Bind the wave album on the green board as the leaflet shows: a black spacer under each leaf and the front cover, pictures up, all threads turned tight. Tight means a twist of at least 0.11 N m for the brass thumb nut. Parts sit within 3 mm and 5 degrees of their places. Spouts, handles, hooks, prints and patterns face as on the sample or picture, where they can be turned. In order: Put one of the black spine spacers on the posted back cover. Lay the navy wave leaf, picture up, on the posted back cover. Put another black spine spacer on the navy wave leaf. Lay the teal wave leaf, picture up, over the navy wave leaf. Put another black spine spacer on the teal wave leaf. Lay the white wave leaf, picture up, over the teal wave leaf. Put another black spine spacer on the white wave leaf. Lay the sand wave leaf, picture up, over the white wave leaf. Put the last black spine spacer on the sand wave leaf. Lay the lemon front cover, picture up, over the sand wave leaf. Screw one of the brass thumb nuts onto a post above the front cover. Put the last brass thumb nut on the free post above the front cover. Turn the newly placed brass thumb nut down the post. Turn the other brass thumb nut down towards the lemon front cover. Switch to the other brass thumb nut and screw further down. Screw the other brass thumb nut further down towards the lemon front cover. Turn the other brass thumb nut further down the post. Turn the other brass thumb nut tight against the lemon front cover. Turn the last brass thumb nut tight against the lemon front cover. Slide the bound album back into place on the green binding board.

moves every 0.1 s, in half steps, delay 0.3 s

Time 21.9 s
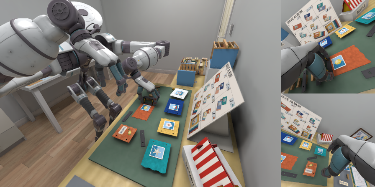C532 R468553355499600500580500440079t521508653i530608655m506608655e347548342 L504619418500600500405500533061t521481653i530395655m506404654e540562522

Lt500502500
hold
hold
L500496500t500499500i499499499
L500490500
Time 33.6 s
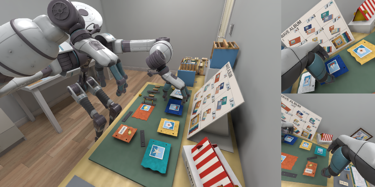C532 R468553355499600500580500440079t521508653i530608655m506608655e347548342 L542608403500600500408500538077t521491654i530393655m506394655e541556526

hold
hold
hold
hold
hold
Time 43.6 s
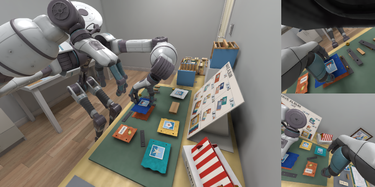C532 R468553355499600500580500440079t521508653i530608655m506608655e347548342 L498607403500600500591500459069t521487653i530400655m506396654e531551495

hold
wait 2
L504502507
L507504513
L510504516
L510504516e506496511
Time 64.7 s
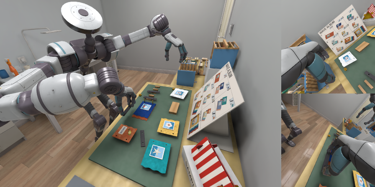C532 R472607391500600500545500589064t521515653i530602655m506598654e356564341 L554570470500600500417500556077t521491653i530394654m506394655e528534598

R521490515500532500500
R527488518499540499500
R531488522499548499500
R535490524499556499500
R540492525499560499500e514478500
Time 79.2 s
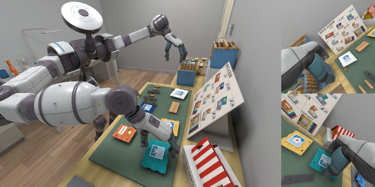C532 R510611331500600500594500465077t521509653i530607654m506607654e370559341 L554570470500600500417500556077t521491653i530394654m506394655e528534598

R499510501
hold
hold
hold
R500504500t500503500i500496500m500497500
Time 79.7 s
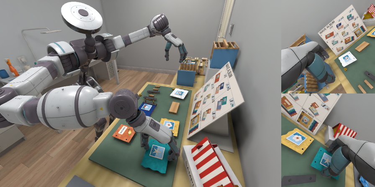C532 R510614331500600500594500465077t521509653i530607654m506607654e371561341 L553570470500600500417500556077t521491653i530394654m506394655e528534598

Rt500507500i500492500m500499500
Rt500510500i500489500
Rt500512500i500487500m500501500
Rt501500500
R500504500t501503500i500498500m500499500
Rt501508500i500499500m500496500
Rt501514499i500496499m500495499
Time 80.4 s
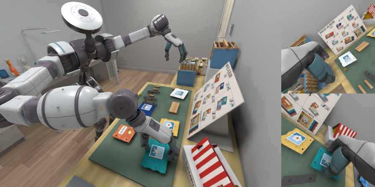C532 R510614331501600500594499465072t521512653i530602655m506606654e370561341 L553570470500600500417500556077t521491653i530394654m506394655e528534598

Rt501515499m500496500
Rt501514499
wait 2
R500502500
R500500500
R501492499
R501484499
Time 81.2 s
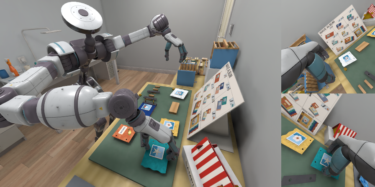C532 R510614331501600500594499465068t521513653i530599654m506605654e370561341 L553570470500600500417500556077t521491653i530394654m506394655e528534598

R500474500e503484500
R499470501
R501466501
R500468500
R501474499
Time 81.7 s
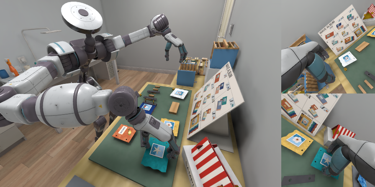C532 R510611331500600500594500465068t521514653i530600654m506605655e371560341 L554570470500600500417500556077t521491653i530394654m506394655e528534598

R500484500
hold
hold
R500500500
hold
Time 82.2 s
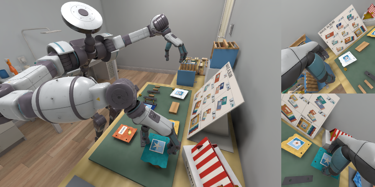C532 R510604331500600500594500465068t521514653i530600654m506605655e371557341 L554570470500600500417500556077t521491653i530394654m506394655e528534598

hold
R500496506
R499492513
R496486527
R495484540500502500500
R490482558e490486499
R489484574499504501500e497484500
R486488591e497488500
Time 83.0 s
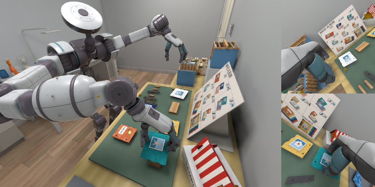C532 R510603334500600500594500465068t521514653i530600654m506605655e370557341 L554570470500600500417500556077t521491653i530394654m506394655e528534598

R486492605500504500500e497492500
R484500613501504501500e506496500
R485500615501506501500e516496501
R485500612e518496501
R485500609500504500500e523492503
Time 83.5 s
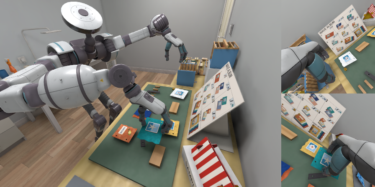C532 R506600354500600499593500463068t521514653i530600654m506605655e369554341 L554570470500600500417500556077t521491653i530394654m506394655e528534598

R485500600500504500500
R488502592500504500500
R489510579
R490514569501502501500
R492518557
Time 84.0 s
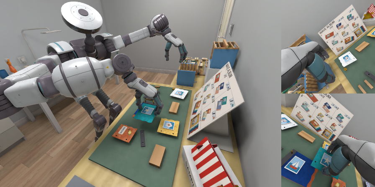C532 R502599382500600499591499459068t521514653i530600654m506605655e373553342 L554570470500600500417500556077t521491653i530394654m506394655e528533598

R495518548501502501500e527504504
R495520537e521500504
R496516527
R499512518500500500500
R499508513
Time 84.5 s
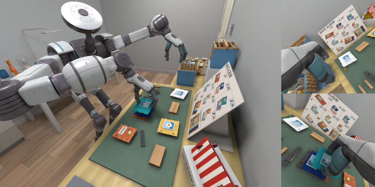C532 R499603399500600500590500457068t521514653i530600654m506605655e380554343 L553570470500600500417500556077t521491653i530394654m506394655e528534598

hold
hold
hold
hold
hold
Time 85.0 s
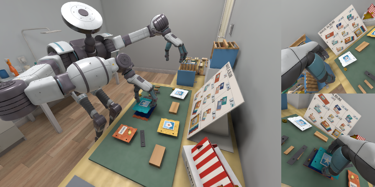C532 R498606403500600500590500457068t521514653i530600654m506605655e383555343 L554570470500600500417500556077t521491653i530394654m506394655e528534598

hold
R504502507
R509504514
R511504520
R510504518499502499500
R509506517
R507506513
R504506507
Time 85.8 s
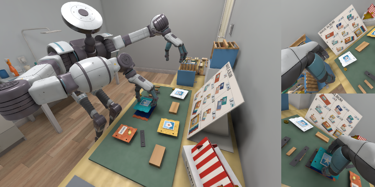C532 R500606406500600500590501456068t521514653i530600654m506605655e385555344 L554570470500600500417500556077t521491653i530394654m506394655e528534598

R501504504
hold
hold
hold
R500502500
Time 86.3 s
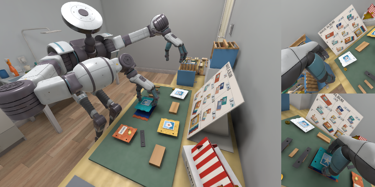C532 R501608408500600500590500456068t521514653i530600654m506605655e389556344 L554570470500600500417500556077t521491653i530394654m506394655e528534598

R501504499
R501506499
R501506499
R503506500500498500500
R503504497
R501504499
R500504500
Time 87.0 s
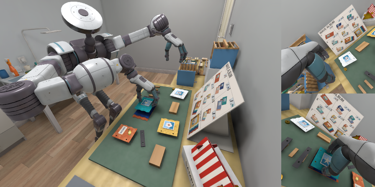C532 R501609408500600500590500456068t521514653i530600654m506605655e389557344 L554570470500600500417500556077t521491653i530394654m506394655e528534598

R499504501
R500504500
R500502500
hold
hold
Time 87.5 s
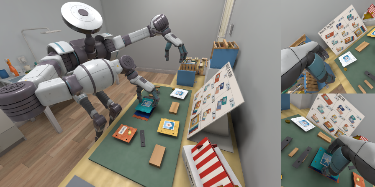C532 R502610408500600500590500457068t521514653i530600654m506605655e389557344 L554570470500600500417500556077t521491653i530394654m506394655e528534598

R500504500
R500510500e500498500
R500518500
R500518500
R500518500t501515499i500491500m500493499
R500514500t500510499i500492500m500492500
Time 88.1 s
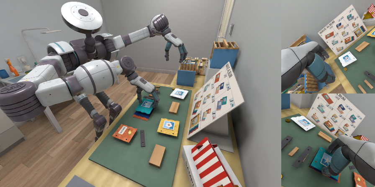C532 R502611408500600500590500457068t521514653i530600654m506605655e389558344 L554570470500600500417500556077t521491653i530394654m506394655e528534598

R500510500t499496501i500501501m500499501
Rt499494501i500500501m500499501
Ri500498501m500497500
R500500500i500495500m500494499
Ri500494500m500494500
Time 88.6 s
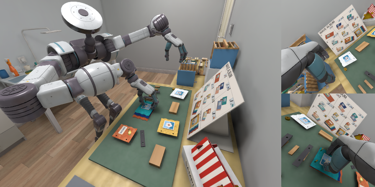C532 R502614408500600500590500457045t522529653i530591654m506597655e389559344 L553570470500600500417500556077t521491653i530394654m506394655e528534598

Ri500493500m500495500
Ri500494500m500495500
Ri500493500m500495500
R500502500i500499499m500495500
Rm500495500
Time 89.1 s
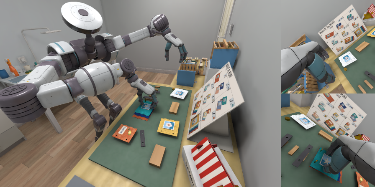C532 R502614408500600500590500457043t521524653i530585655m506590655e389559344 L554570470500600500417500556077t521491653i530394654m506394655e528534598

Rm500495500
Rt500504500i500506500m500502500
Rt500501500i500510500m500509500
Rt501497500i500512500m500514500
Rt501492500i500513500m500513500
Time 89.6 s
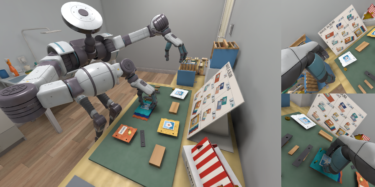C532 R502614408500600500590500457039t521524653i530583654m506583655e389559344 L554570470500600500417500556077t521491653i530394654m506394655e528534598

Rt501487500i500511500m500511500
Rt500486500i500512500m500510500
Rt500491500i500509500m500508500
Ri500504500
hold
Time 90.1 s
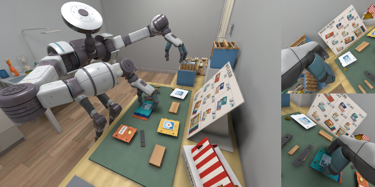C532 R502615408500600500590500457065t522515653i530601654m506600655e389559344 L554570470500600500417500556077t521491653i530394654m506394655e528534598

Ri500499500
Rt500501500
R500496500
R500490500
R500478500
R500470500
R500466500
